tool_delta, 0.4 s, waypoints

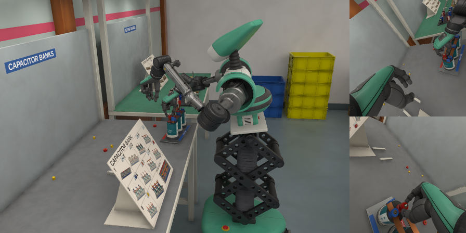R -47 627 1685, -1 100 -1, -97 -1 -26, 7, tips 15 30 125, 16 61 126, 7 44 70, -10 41 62, -21 40 56. L -117 450 1438, 0 100 1, 64 1 -77, 20, tips 15 -29 124, 24 -65 125, 6 -64 125, -10 -40 66, -21 -39 59. Base. Camera 784, -1 36 93, 100 3 0

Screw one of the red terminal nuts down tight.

R500500500500500500507t501496499i500505500m500500500r500500500l500500500 L500500500500500500499t500500500i500500500m500500500r500500500l500500500 B500500500
